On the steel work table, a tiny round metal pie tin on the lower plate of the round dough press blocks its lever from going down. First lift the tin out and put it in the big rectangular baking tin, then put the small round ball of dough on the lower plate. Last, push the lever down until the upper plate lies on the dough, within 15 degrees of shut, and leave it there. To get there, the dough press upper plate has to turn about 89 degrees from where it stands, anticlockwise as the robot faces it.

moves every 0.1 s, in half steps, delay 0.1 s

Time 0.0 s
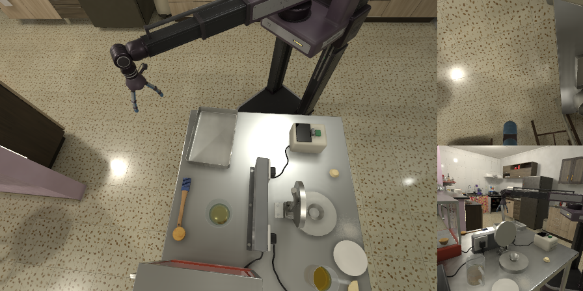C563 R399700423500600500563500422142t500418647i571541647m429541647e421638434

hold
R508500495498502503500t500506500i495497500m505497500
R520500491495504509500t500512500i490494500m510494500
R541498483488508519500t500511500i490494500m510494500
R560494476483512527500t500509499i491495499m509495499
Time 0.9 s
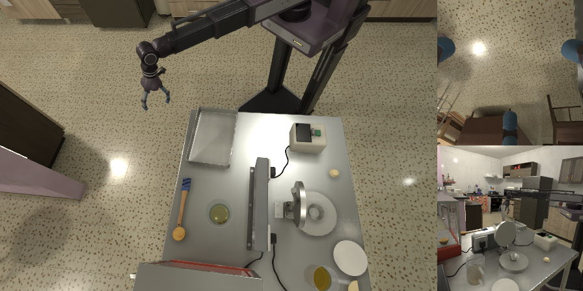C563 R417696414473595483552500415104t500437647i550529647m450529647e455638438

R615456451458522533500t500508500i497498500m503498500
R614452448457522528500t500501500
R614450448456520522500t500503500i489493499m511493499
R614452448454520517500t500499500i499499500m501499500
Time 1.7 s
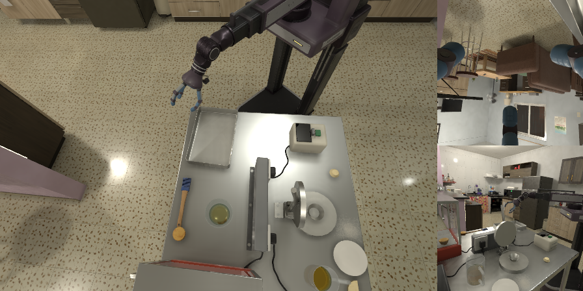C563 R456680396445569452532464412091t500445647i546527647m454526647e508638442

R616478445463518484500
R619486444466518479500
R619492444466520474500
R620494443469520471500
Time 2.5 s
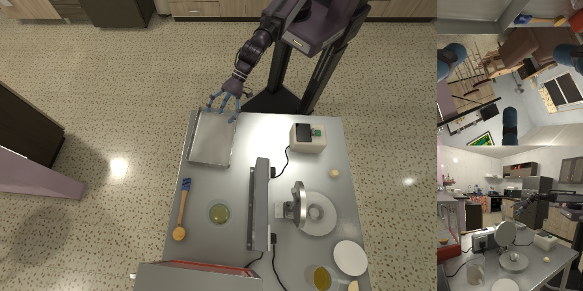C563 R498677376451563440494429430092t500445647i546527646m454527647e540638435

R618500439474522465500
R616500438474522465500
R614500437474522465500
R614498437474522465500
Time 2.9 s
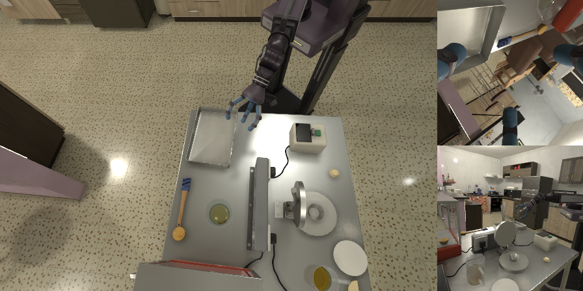C563 R518677365455563436470422444092t500445647i546527646m454527647e554638428

R614496434474520465500
R613494431474520465500
R610492425474518465500
R605492422473516467500
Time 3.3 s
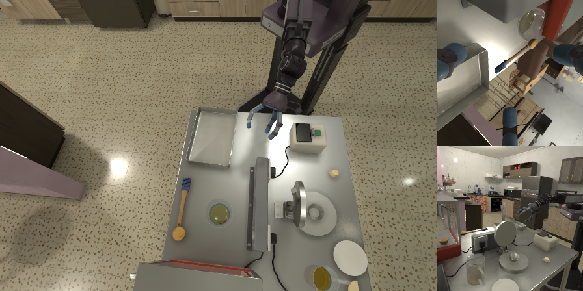C563 R538676353459561432449423461092t500445647i546527646m454527647e568638419

R601490417475514468500
R597490412477512469500
R593488407477510469500
R589486402478508467500
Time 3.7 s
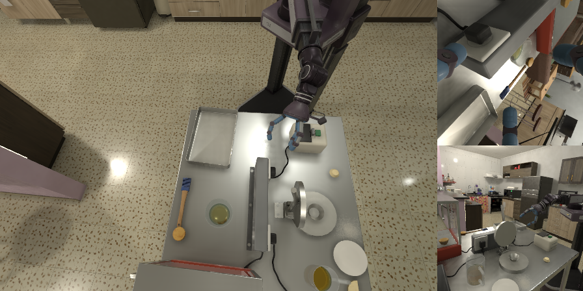C563 R556674338465558427432430477092t500445647i546527646m454527647e579638408

R584486399480506468500
R580486397481504470500
R578488398481502470500
R573488397483500471500
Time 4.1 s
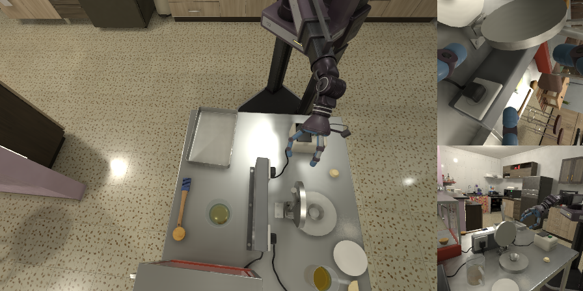C563 R570672320473555421420442487092t500445647i546527646m454527647e587638393

R564488403484500473500
R555488414486498477500
R542490432490498482500
R532492449492498486500
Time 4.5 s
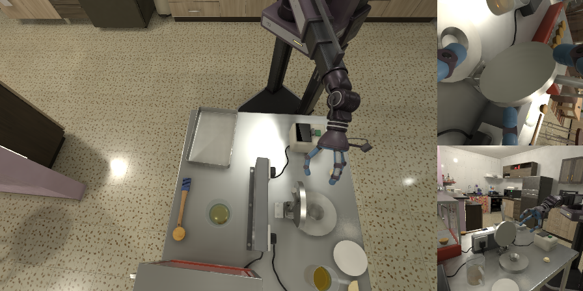C563 R581670304481552417412453491092t500445647i546527646m454527647e591638380

R520494468
hold
R503500495499500497500
hold
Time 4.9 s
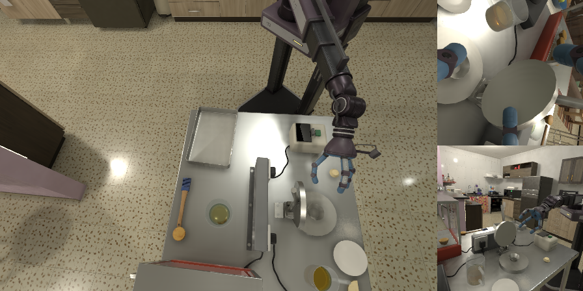C563 R584669300483551416410457492092t500445647i546527646m454527647e593638377

hold
hold
R499502502
R499512502e499514502
R500528500e499530502
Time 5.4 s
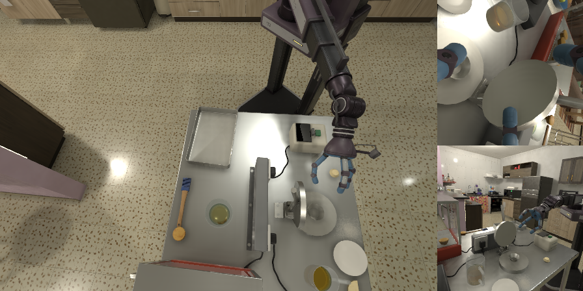C563 R583670300483551416410457492092t500445647i546527646m454527647e592638377

R500546500e500544500
R500560500e499552497
R500568500e499556494
R500566500e499556494
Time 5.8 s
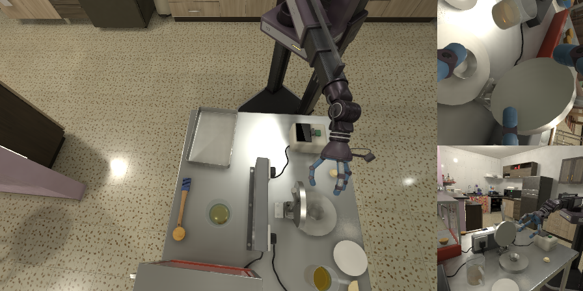C563 R583679300483552416410457492092t500445647i546527646m454527647e592647377

R498564499497500501500e499556497
R500560500e500556500
R500560500e500556500
R500560500e500556500
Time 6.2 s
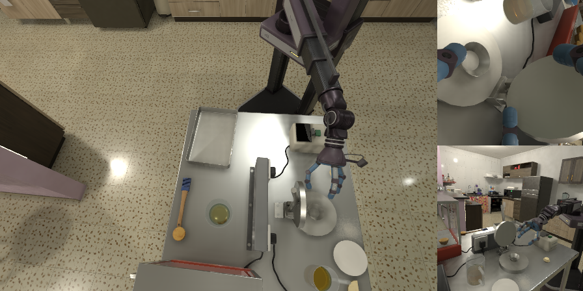C563 R583688300483552416410457491092t500445647i546527646m454527647e592654376

R500562500e500556500
R500560500e500556500
R500560500e500556500
R500554500e501556503
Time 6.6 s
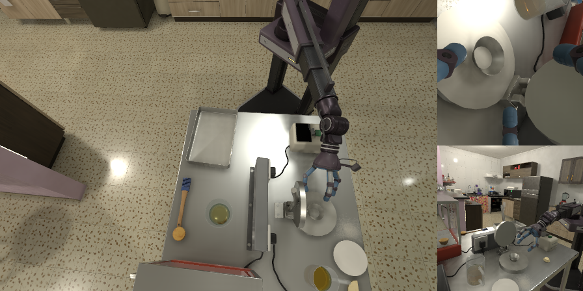C563 R583699300483552416410457491092t500445647i546527646m454527647e592667376

R500542500e500550504
R499526502e501532503
hold
hold
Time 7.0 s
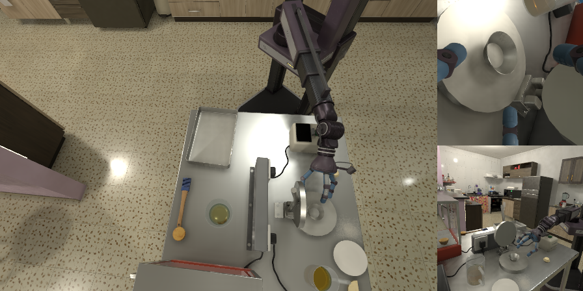C563 R583705300483551415410457492092t500445647i546527646m454527647e592673377

hold
R498506487504500500500
R497514475508500498500t500503500i498498500m502499500
R495526455514500497500t500505500i496497500m504498500
R493532444518500494500i496497500
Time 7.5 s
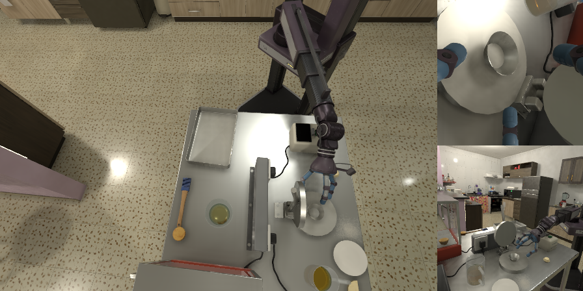C563 R583705298483552416410457491091t500446647i546527646m454527647e592673375

R492530441518500497500t500501500i498499500m501499500
R492526445515500498500t500505500i494497500m506496500
R492520455513500498500t500502500i499499500m502499500
R493514465508500498500t500503500i496498500m504498500
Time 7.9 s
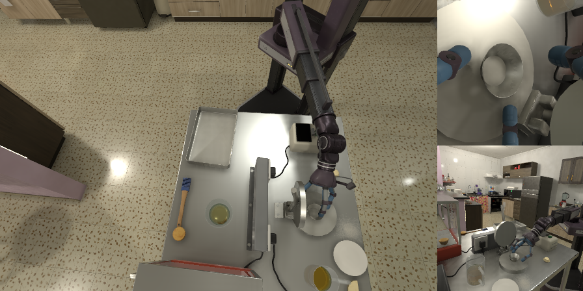C563 R582711289484561422409460487082t500450647i542524646m457524647e591673362

R497508479506500499500t500499500i501501500m499501500
hold
Ri502501500
Rt500502500i497498500m503498500
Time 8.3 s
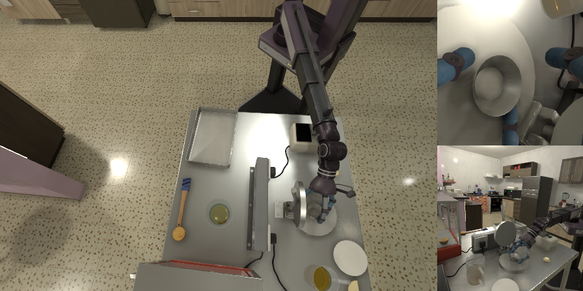C563 R581713285485564425409462486078t500454646i541524646m459524647e590673356

Rt500508500i492495500m507495500
Rt500512500i490494500m510494500
Rt500505500i497498500m504498500
Rt500504499i494497499m506497499
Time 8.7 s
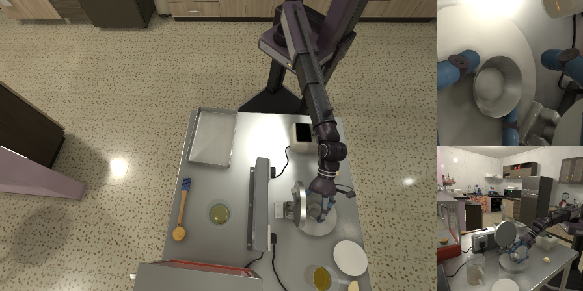C563 R581713284485564425409462486060t500463647i533519647m466519647e590673356

Rt500502500i498499500m502499500
Rt500504500i496498500m504497500
Rt500502500m503498500
Rt500505499i494496498m507496498
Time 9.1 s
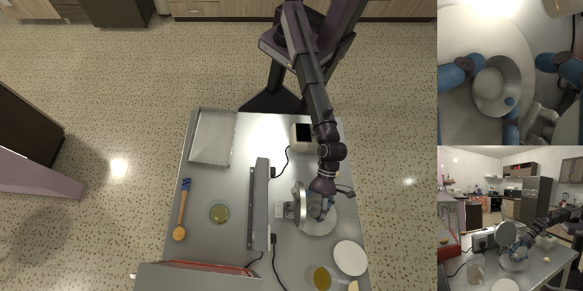C563 R581713284485564425409461486055t500465646i531518646m469518647e590673356

hold
Rt500506499i494497499m507495498
Rt500506499
Ri497499500m505493499
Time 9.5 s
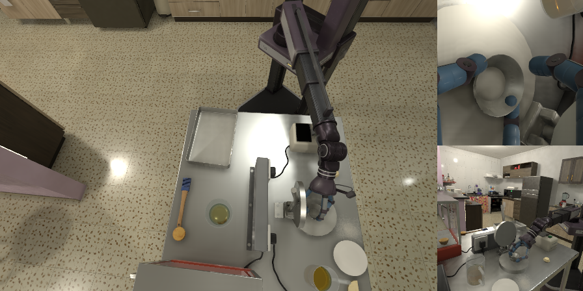C563 R581713284485564425409461486047t500467646i524514645m472518646e590673356

Ri499499500m504493499
Rt500504499i502501500m502494499
Rt500503499i503501501m501495499
Rt500502500i504502501m501496500
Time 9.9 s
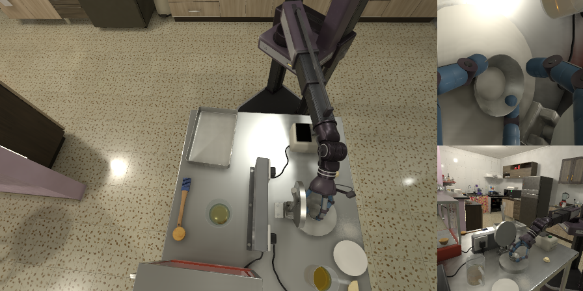C563 R581713284485564425409461486046t500467646i523513645m472518646e590673356

R498490499t500501500m501497500e498490499
R500474500e498474499
R500456500i502501500e497458501
R500450500e500450500
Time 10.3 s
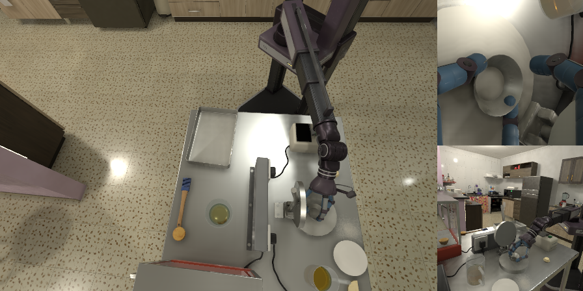C563 R581710284485564425409461486050t500466647i526515646m470518647e590670356

R500458500e498458499
Rt500503499i499500500m503497499
Rt500504499i498499500m504496499
Ri497498500m505495499
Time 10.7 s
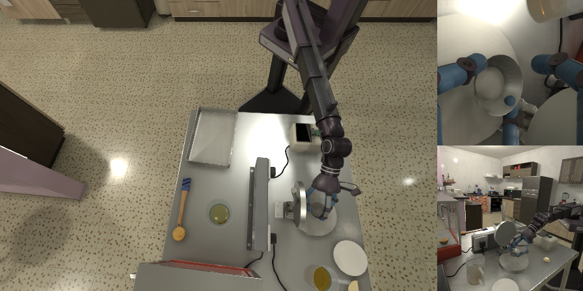C563 R581704284485564425409461486051t500466647i527516646m470518647e590665356

Rt500504499m505495498
Rm504496499
Rt500503499i501501500m503497499
R500498504t500502499i502501500m502497499
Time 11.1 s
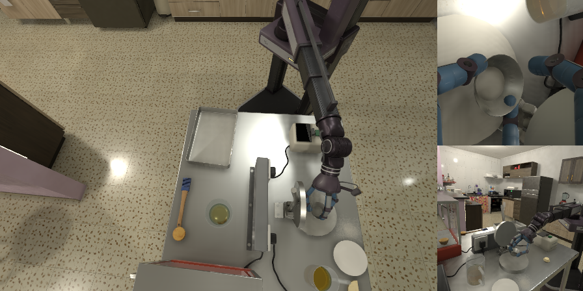C563 R581704284485564425409461486048t500466647i525514646m471518647e590665356

R502494515497500501500m501497499
R503488533493500500500t500502500i502501501
R504480559489498503500t500504500i499500500m503496499
R498476583485498502500t500506499i496498499m507494498
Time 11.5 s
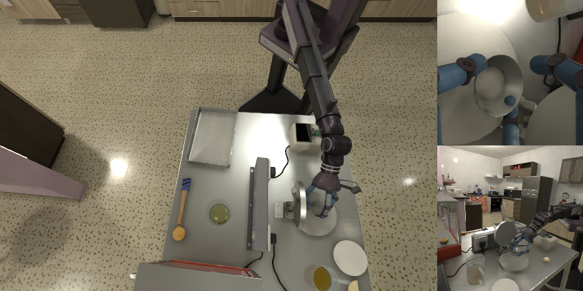C563 R582703287485562423409461486050t500466647i527515646m470517647e590665362

R491472605483496501500
R481470618482496503500t500505499i498499500m505495499
R471470623482494503500t500503499i501501500m503495499
R461470624482492503500i502501500m502496499
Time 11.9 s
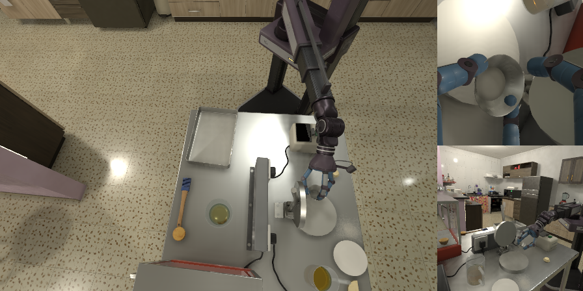C563 R580698305486554417410458488047t500467647i524514645m471518647e587665385

R451470620483490501500t500502499i503501500m502496499
R440472616485490502500m501497500
R430474609486488500500i502501501
R420476603487488502500
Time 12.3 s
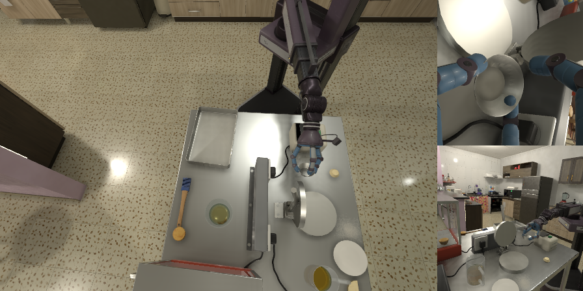C563 R573693324490546412411456488049t500466647i526515646m471517647e580665403

R409482597490488501500t500503499i499500500m505496498
R403488588494490501500
R395496578497492501500m504496499
R390502571502494501500t500504500
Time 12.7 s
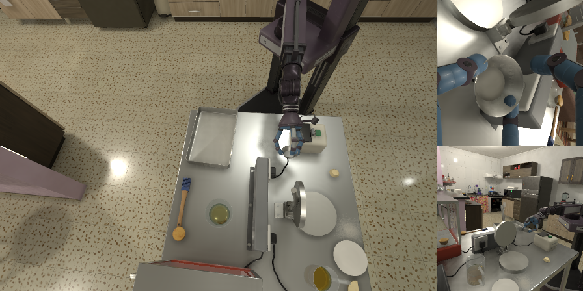C563 R555690343496541409412455484049t500466646i526515646m471517646e561665425

R385508565504496500500t500505499i498499499m504495499
R383510559506498501500
R379512555506502501500t500503499i499500500m504495499
R379512552506504501500i501501501m503496499
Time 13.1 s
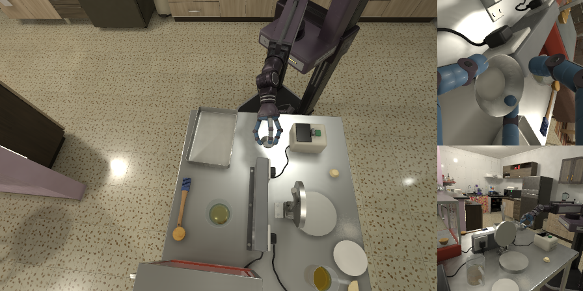C563 R535691354498543410413455480048t500467646i525514645m471518647e545665433

R378512549507508500500t500502500i502501501m502496499
R379512547507510500500m502497500
R377518546510512499500i502501500m501497499
R380526546514514500500t500502499m501498499
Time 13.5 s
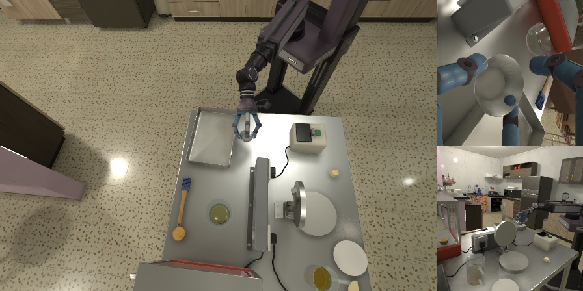C563 R514693362495546411412456482049t500466647i526515646m471518647e529665438

R385540544523514498500
R394552542530514497500
R408562535538512495500t500503499i499499500m504497499
R423566525541510495500t500506499i495497499m507495498
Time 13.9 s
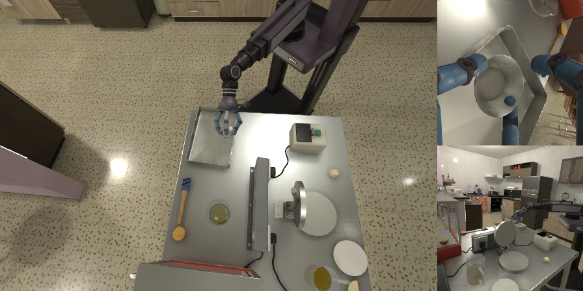C563 R494700370489558419410460483051t500466646i527516646m470518647e516665438

R443562516541508495500i494497499m508494498
R459554510536506494500t500506499
R474544505532504494500t500504499i500499500m505494499
R484534499526504495500t500503499i502501500m502495499
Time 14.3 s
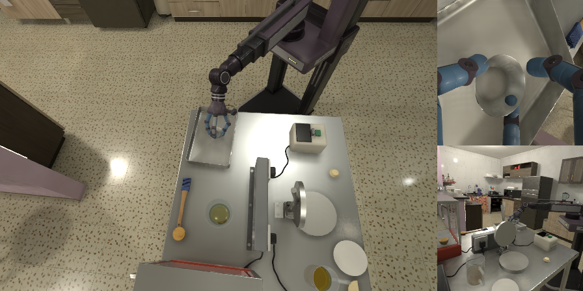C563 R484711373488575435408467479045t500467647i522513645m473518646e508665431

R489528498521502497500t500502499i503502500m501495499
R492522497518502497500i503502501m501496500
R494518499515500498500i503502501
R495516497514500497500t500502500m501498500
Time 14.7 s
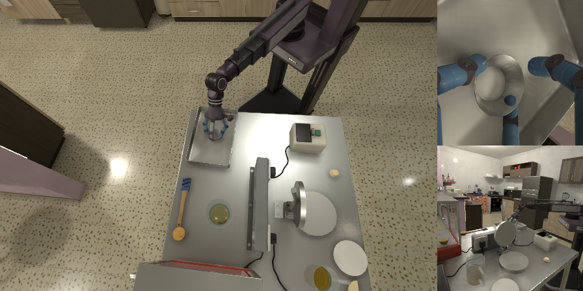C563 R482716373489583445407472476048t500467646i525515646m471517647e505665425

R498514496513500498500
R498512496511500497500
R498510496511500497500t500501500i501500500
R499510497509500496500
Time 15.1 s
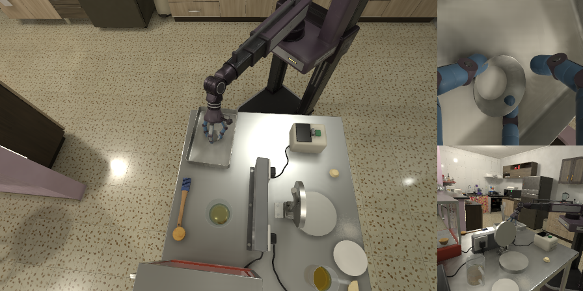C563 R482718373490587452407475474049t500467647i527516646m471517647e504665421

R499506497
hold
R501500498502500501500
hold
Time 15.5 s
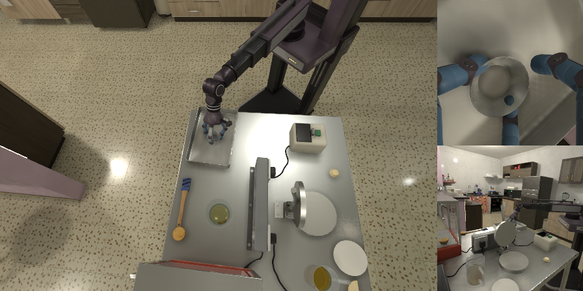C563 R482719373491589455406477473049t500467647i527516646m471517647e503665420

hold
Rm500499500
hold
R498500499t500499500m499500500
Rt500498500i502501500m498501500
Rt500497500
Rt500496500i503502500m497502500
Rt500491500i506503500m493503500
